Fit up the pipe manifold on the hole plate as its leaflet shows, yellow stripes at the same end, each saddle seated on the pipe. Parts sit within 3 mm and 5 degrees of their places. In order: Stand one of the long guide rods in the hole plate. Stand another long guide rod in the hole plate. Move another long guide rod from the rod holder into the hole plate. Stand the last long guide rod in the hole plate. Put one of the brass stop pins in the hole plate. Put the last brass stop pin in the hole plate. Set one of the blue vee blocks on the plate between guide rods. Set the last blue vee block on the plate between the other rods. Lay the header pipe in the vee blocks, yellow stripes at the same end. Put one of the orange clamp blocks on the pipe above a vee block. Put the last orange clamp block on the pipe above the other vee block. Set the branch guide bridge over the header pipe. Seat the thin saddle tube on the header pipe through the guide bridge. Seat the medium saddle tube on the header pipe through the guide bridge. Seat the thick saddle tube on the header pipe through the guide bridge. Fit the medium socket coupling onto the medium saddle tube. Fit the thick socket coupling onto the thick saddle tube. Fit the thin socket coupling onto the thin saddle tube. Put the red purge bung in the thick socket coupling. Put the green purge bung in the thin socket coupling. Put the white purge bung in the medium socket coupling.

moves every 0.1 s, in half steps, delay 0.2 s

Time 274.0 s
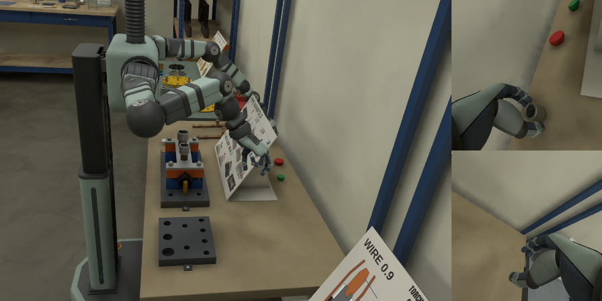C527 R530635493500600500596500471040t513513605i520566606m506565605r491534555e457588461 L564691664500600500407500537037t513486605i520437605m505436605r492466556e489596672

Lt500495500i500505500m500505500
Lt499495500i500505500m500505500
Lt500499500i500501500m500501500
Lt500495499i499502499m500502499r500500499
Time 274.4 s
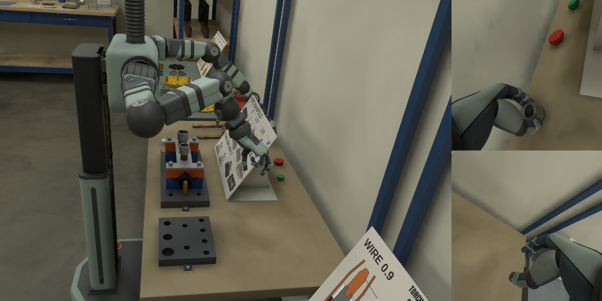C527 R530635492500600500596500471040t513513605i520566606m506565605r491534555e457588461 L564692664500600500407500537027t513482605i520442606m505442606r492466556e489596672

Lt501490498i499504499m500503499r500500497
Lt501487497i499506499m500505498
L499496501t501488497r500500498
L499484501t501488497i499508498m500507498r500500498
L499466501r500500498e495476512
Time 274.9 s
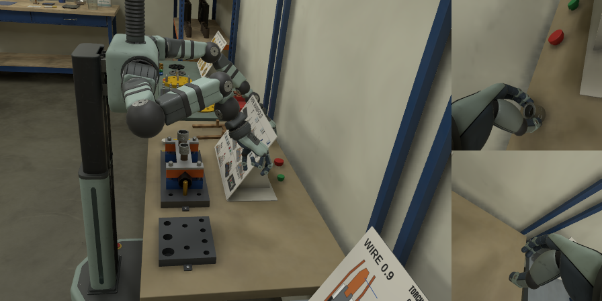C527 R530635493500600500596500471040t513513605i520566606m506565605r491534555e457588461 L564692664500600500407500537025t513480605i520442606m506442605r492466553e489596672

L496434502r500500498
L494408500
L496390499r500500498
L494384497
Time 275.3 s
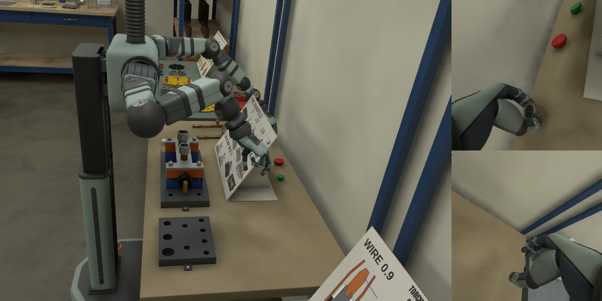C527 R530635493500600500596500471040t513513605i520566606m506565605r491534555e457588461 L564680664501600500407501537025t513480605i520443605m506443605r492466551e488586675

L493384499500502500500
L491386498500504500500m499505498r500499498
L491384495500504500500
L488388492500504500500
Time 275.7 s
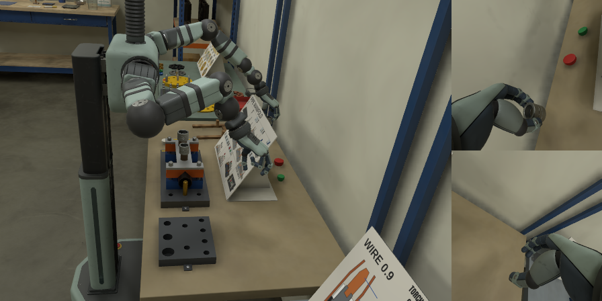C527 R530635492500600500596500471040t513513605i520566606m506565605r491534555e457588461 L564659663501600500407501538025t513480605i520443605m506443605r492466549e482567677

L487386491500506500500
L482388487501508501500r500499499
L477390481501512501500
L468394473500516500500e462448497
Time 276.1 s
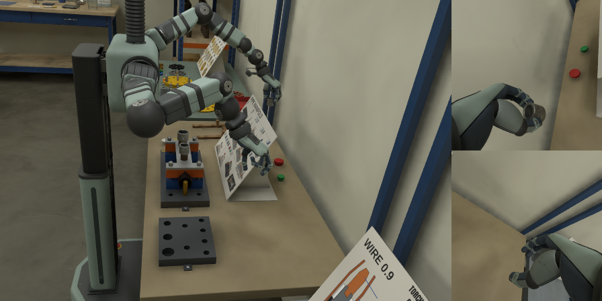C527 R530635493500600500596500471040t513513605i520566606m506565605r491534555e457588461 L562636661501600500409501541025t513480605i520443605m505443605r492465547e475552676

L454414461499524501500
L444436449499532501500
L435472440500536500500
L434502436500536500500
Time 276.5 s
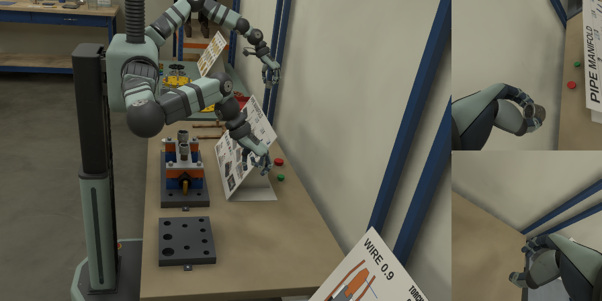C527 R530635493500600500596500471040t513513605i520566606m506565605r491534555e457588461 L554616654501600500416501554025t513480605i520443605m505443605r492464547e466542675

L431518434500538500500
L431522434500540500500
L429522435499540501500
L429520435499538501500
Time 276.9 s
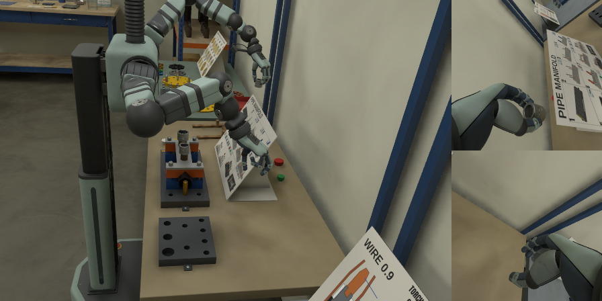C527 R530635492500600500596500471040t513513605i520566606m506565605r491534555e457588461 L541617640501600500433500574025t513480605i520443605m505443605r492464547e462538675

L429520435500538500500
L429520432500540500500
L431520434500540500500
L429522435499538501500t500488497
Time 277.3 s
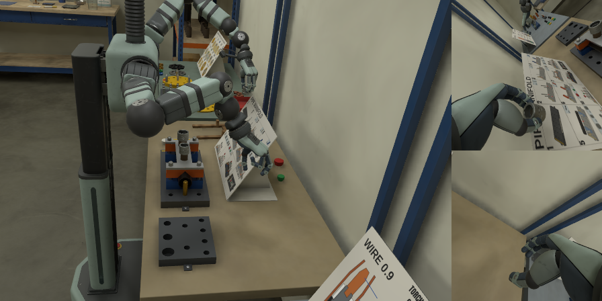C527 R530635492500600500596500471040t513513605i520566606m506565605r491534555e457588461 L525622624501600500460500592025t513480605i520443605m505443605r492464547e462536673

L429522435499538501500e516502480
L429522435500540500500e519502477
L429520435500540500500
L429520435500538500500
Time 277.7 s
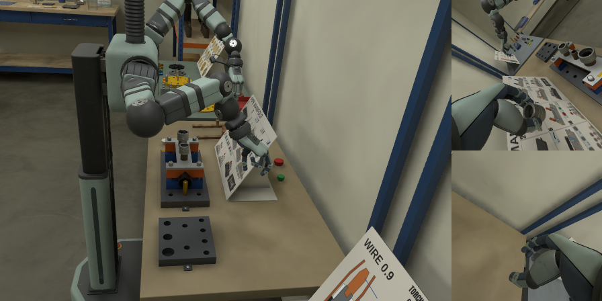C527 R530635492500600500596500471040t513513605i520566606m506565605r491534555e457588461 L513626612500600500483500599025t513480604i520443605m505443605r492464547e464536668

L429520432500538500500
L431522434500538500500
L429522435499540501500
L429522435499540501500
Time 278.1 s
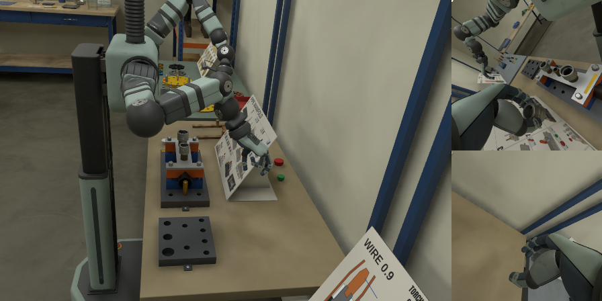C527 R530635492500600500596500471040t513513605i520566606m506565605r491534555e457588461 L499631597501600500511500599025t513480604i520443605m505443605r492464547e469535659

L429522435500538500500
L429526435500538500500
L429536435500538500500
L435548440500536500500
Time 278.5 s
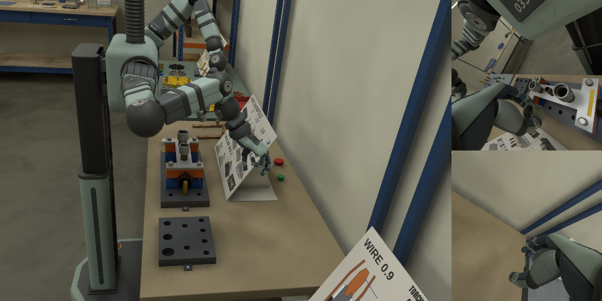C527 R530635492500600500596500471040t513513605i520566606m506565605r491534555e457588461 L483637581500600500542500591025t513480604i520443605m505443605r492464547e474537646

L453556457500526500500
L471556476499514501500
L488534492497506500500
L494512500
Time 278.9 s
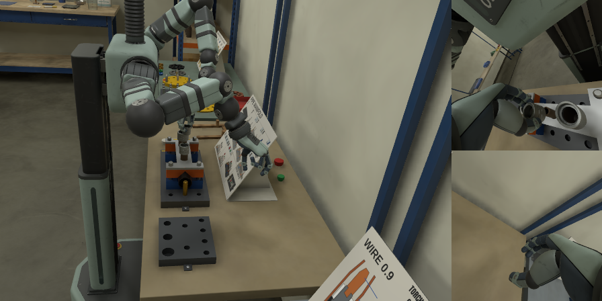C527 R530635492500600500596500471040t513513605i520566606m506565605r491534555e457587461 L474646572500600501558499581025t513480604i520443605m505443605r492464547e481544632

hold
hold
hold
hold
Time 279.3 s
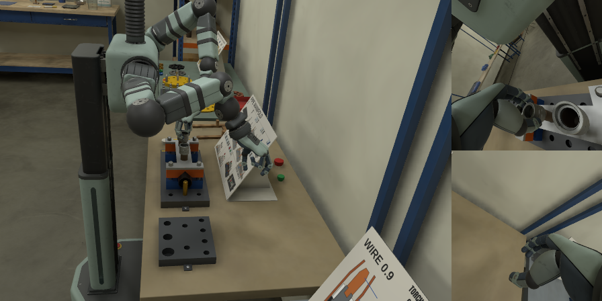C527 R530635493500600500596500471040t513513605i520566606m506565605r491534555e457587461 L473649571500600500559500580025t513480604i520443605m505443605r492464547e482545631

L499500501497500497500
L497502503496500496500
L496502504494500495500
L497504503494500495500
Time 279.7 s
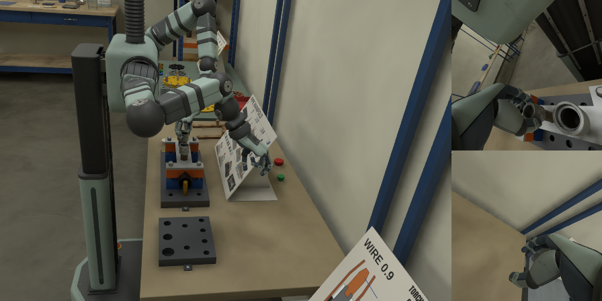C527 R530635492500600500596500471040t513513605i520566606m506565605r491534555e457587461 L473650571501600499559500580025t513480604i520443605m505443605r492464547e482545631

L497506503496500496500
L497510500
L496514502
L499516501
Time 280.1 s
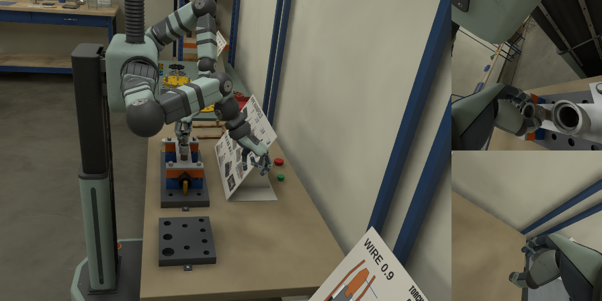C527 R530635492500600500596500471040t513513605i520566606m506565605r491534555e457587461 L473651571504600495559501580025t513480604i520443605m505443605r492464547e483546631

L499516501
L497514503
L497508503
hold
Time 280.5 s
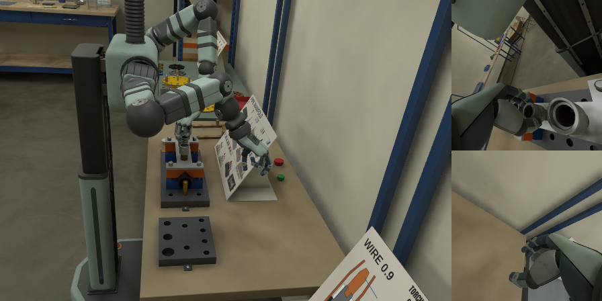C527 R530635492500600500596500471040t513513605i520566606m506565605r491534555e457587461 L473654571504600495559501580025t513480604i520443605m505443605r492464547e484549630

hold
Lt500494499i500504500m500502500
Lt501500500i500500501m500501500
Lt500501500i500499500m500499500
hold
Lt500501500i500499499m500499500
Li500499500m500499500
Lt500505500i500494500m500495500
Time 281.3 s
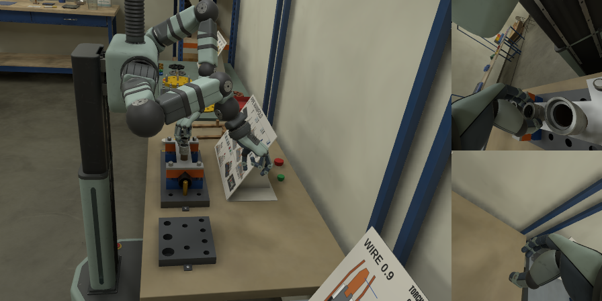C527 R530635492500600500596500471040t513513605i520566606m506565605r491534555e457587461 L473655571504600495559501580029t513482605i520441605m505441605r492464547e485549630

L496500502m500494500r500501504
Lt500503500r500501505
Lr500500505
Lm501500500r500501505
hold
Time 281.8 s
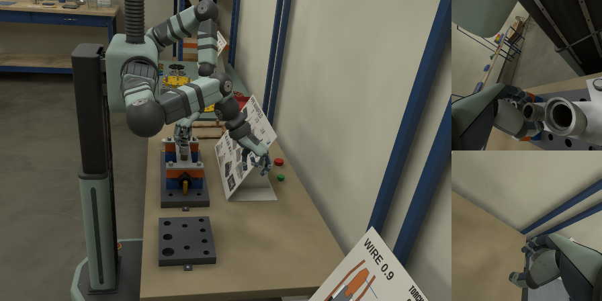C527 R530635492500600500596500471040t513513605i520566606m506565605r491534555e457587461 L473655571504600495559501580038t513486605i520435606m505435605r492465551e485549630

L499484501
L499458501r500500501
L504444520500494500500t500503500i500497500m500497500
L511446551500486500500t500506500i500493500m500493500
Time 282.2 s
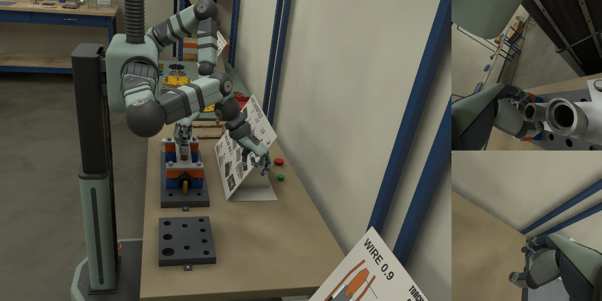C527 R530635492500600500596500471040t513513605i520566606m506565605r491534555e457587461 L473652571504600495559501580039t513486605i520435606m506435605r492466555e483546631

L519458580503478500500t500507500m500493500
L525470597503474500500
L528482602503472500500t500502500
L528486605503472500500
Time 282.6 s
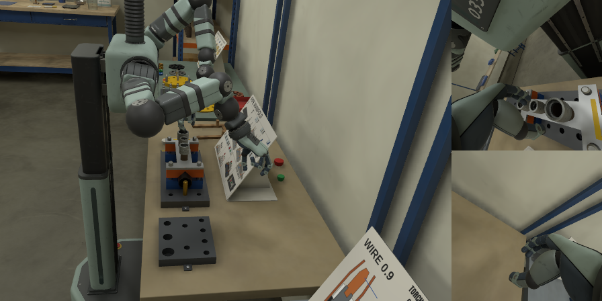C527 R530635492500600500596500471040t513513605i520566606m506565605r491534555e457587461 L477643585505600497548500588052t512493605i520429606m506428605r492466555e476538646

L528488605503472500500
L528488605503470500500e453496587
L525490594503474500500
L520492578503478500500
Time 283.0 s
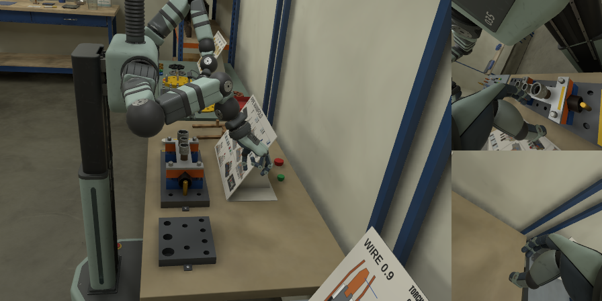C527 R530635492500600500596500471040t513513605i520566606m506565605r491534555e457588461 L484640609505600500526499597053t512493605i520428606m506428605r492466555e466535664

L514494553501486501500
L507496525
hold
hold
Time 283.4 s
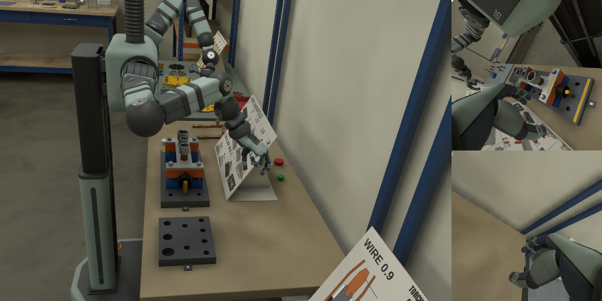C527 R530635493500600500596500471040t513513605i520566606m506565605r491534555e457588461 L486639618504600501518499598053t512493605i520428606m506428605r492466555e460535673

hold
B500500498
B499502490
B498504479
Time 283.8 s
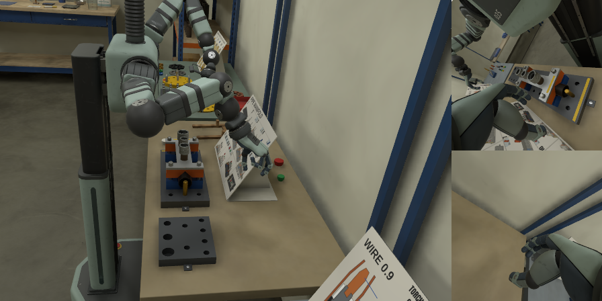C527 R530635492500600500596500471040t513513605i520566606m506565605r491534555e457588461 L487639618504600501518498598053t512493605i520428606m506428605r492466555e460535672

B497505468
B496506458
B495508448
B495510439
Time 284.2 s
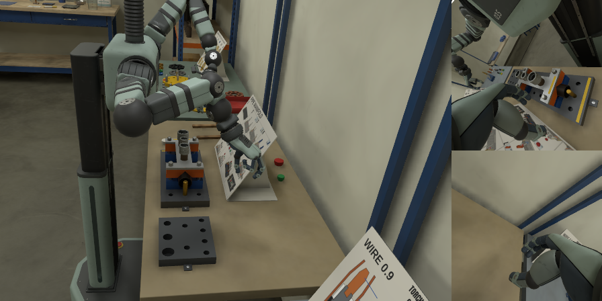C527 R521635485500600500593500463040t513513605i520566606m506565605r491534555e445588460 L488639614504600500526498596053t512493605i520428606m506428605r492466555e466535670

B494512431
B494513427
B493513422
B493513419
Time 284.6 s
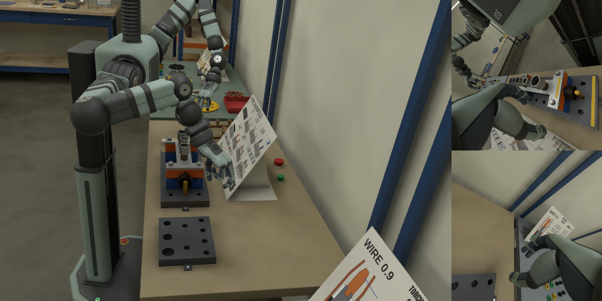C527 R493635469500600500583500444040t513513605i520566606m506565605r491534555e418588461 L489639602504600500547498588053t512493605i520428606m506428605r492466555e479535663

B493513418
B493514417
B493513419
B494513424
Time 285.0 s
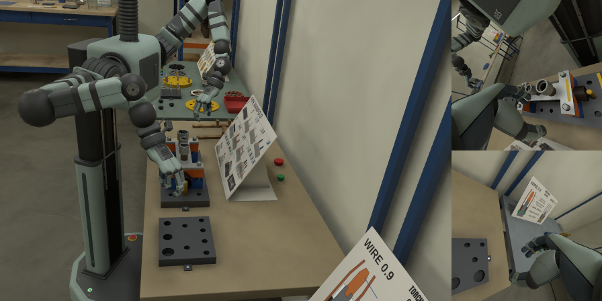C527 R460635458500600500567500426040t513513605i520566606m506565605r491534555e385588468 L488639588504600499566498575053t512493605i520428606m506428605r492466555e492535650

B494512428
B494511434
B495509443
B496508451
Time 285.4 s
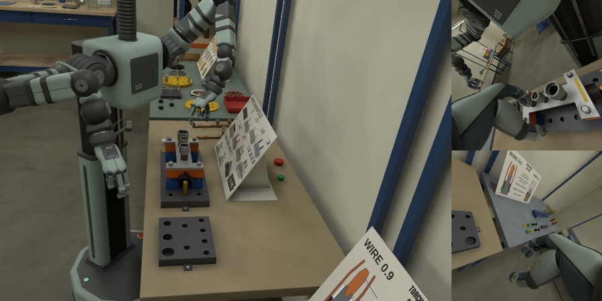C527 R431635456500600500551500414040t513513605i520566606m506565605r491534555e359588482 L485639578504600498580498560053t512493605i520428606m506428605r492466555e502535637

B497506461
B497505471
B498503483
hold
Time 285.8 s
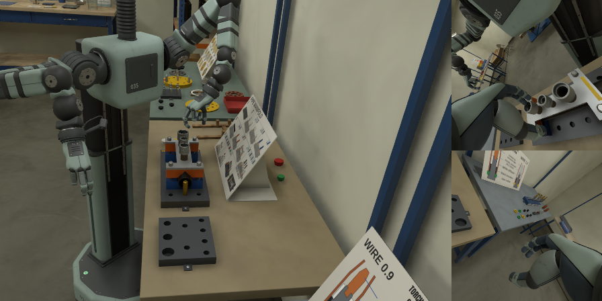C527 R417635457500600500542500409040t513513605i520566606m506565605r491534555e345588492 L482639573503600497586498552053t512493605i520428606m506428605r492466555e506535628

hold
hold
hold
hold
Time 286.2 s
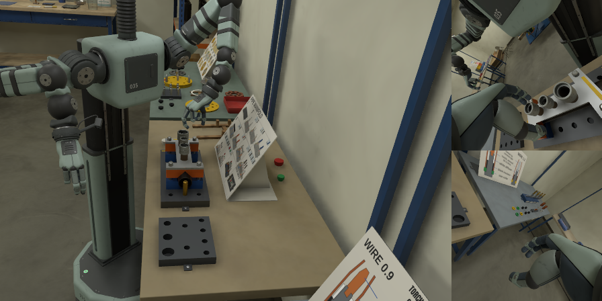C527 R416635457500600500541500409040t513513605i520566606m506565605r491534555e344588493 L482639573503600497586498551053t512493605i520428606m506428605r492466555e506535628

hold
L513472509500496500500
L529448516500492500500
L558442529501484499500
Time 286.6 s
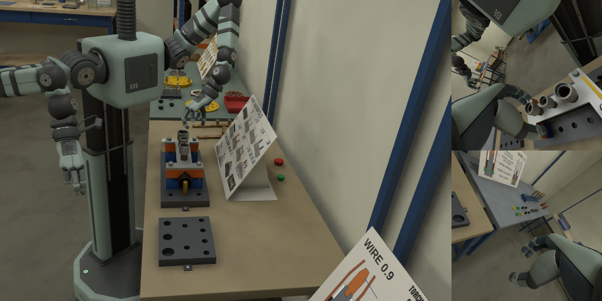C527 R416635457500600500541500409040t513513605i520566606m506565605r491534555e344588493 L484635573503600498585498552053t512493605i520428606m506428605r492466555e505534630

L582452540501476499500
L598462547501470499500
L605474548503470500500
L605482548503470500500
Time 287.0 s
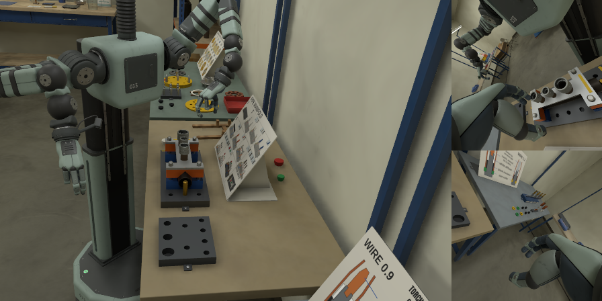C527 R415635457500600500541500409040t513513605i520566606m506565605r491534555e344588493 L498627580504600499577497564053t512493605i520428606m506428605r492466555e501532646

L607484547504468498500
L604482547504468498500
L605482548504470498500
L604484549503470500500
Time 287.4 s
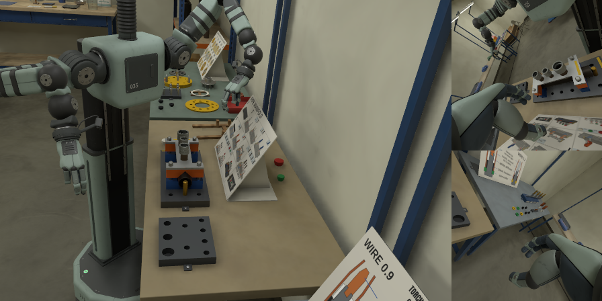C527 R416635457500600500541500409040t513513605i520566606m506565605r491534555e344588493 L520623590504600502560496580053t512493605i520428606m506428605r492466555e500534655

L605484548503470500500
L607484549503468500500
L604486547504470498500
L604496547504470498500
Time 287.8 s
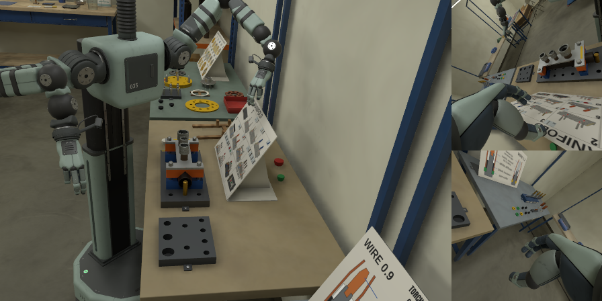C527 R416635457500600500541500409040t513513605i520566606m506565605r491534555e344588493 L542620600503600505542494591053t512493605i520428606m506428605r492466555e503537657

L600510545501470499500
L587542539500474500500
L571574532501480499500
L552598523503484500500
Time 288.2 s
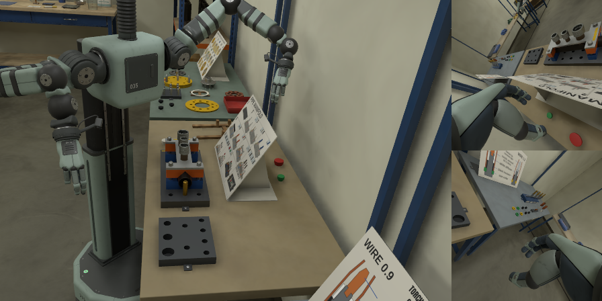C527 R416635457500600500541500409040t513513605i520566606m506565605r491534555e344588493 L563623609502600507522493597053t512493605i520428606m506428605r492466555e510545657

L535608516501488499500
L523612510
L514612508499496499500
L509614505e535578491
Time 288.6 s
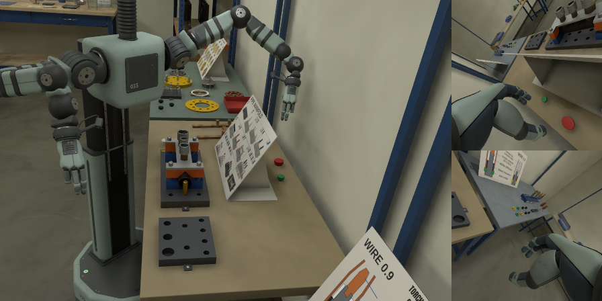C527 R416635457500600500541500409040t513513605i520566606m506565605r491534555e344588493 L572645613501600509513491599053t512493605i520428606m506428605r492466555e520558654

L504614504500498500500e531582490
L503598503
L500576503499498499500
L499540501
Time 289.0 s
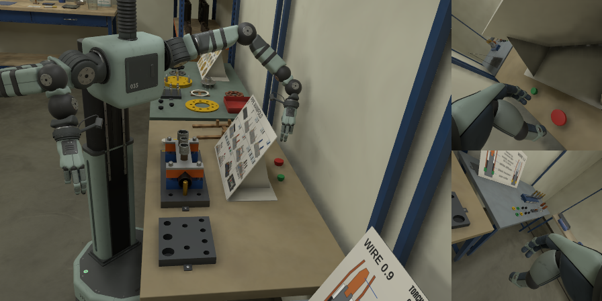C527 R416635458500600500541500409040t513513605i520566606m506565605r491534555e344588493 L574670614500600509512491599053t512493605i520428606m506428605r492466555e526574652

hold
hold
L497498500
hold
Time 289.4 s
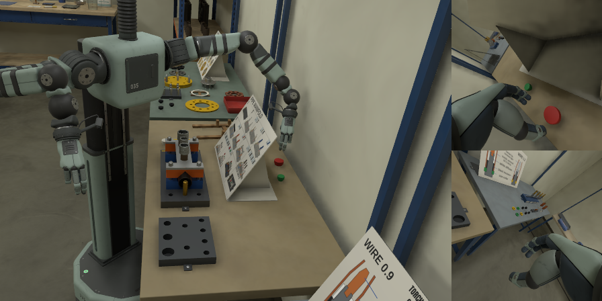C527 R416635458500600500541500409040t513513605i520566606m506565605r491534555e344588493 L574673614501600508511492599053t512493605i520428606m506428605r492466555e527577652

L499502499
L499520499
L497542500
L497554500
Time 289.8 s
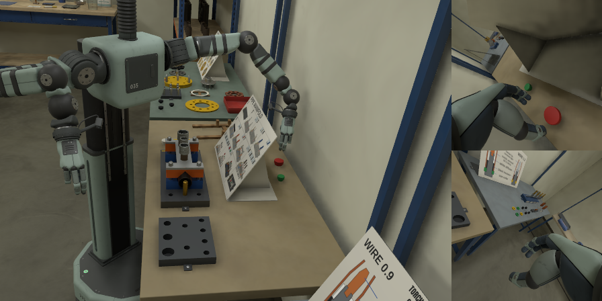C527 R416635458500600500541500409040t513513605i520566606m506565605r491534555e344588493 L574675613501600508511492599053t512493605i520428606m506428605r492466555e527579651

L499550499501500499500
L499530499
L497508500
L497498503500500500500
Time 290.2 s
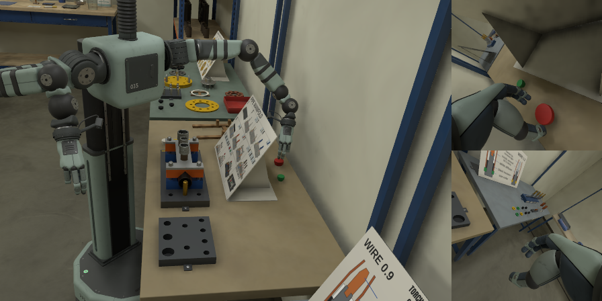C527 R416635458500600500541500409040t513513605i520566606m506565605r491534555e344588493 L574684613501600509511491599053t512493605i520428606m506428605r492466555e529586648

L497498503
hold
L499502501
L499514501
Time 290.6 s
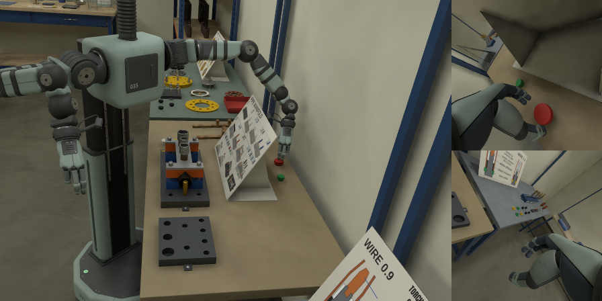C527 R416635458500600500541500409040t513513605i520566606m506565605r491534555e344588493 L573684613501600509511491599053t512493605i520428606m506428605r492466555e529586648

L497528503
L497536503
L497536503t500499500i500501500m500502500
L497524503t500495500i500504500m500505500
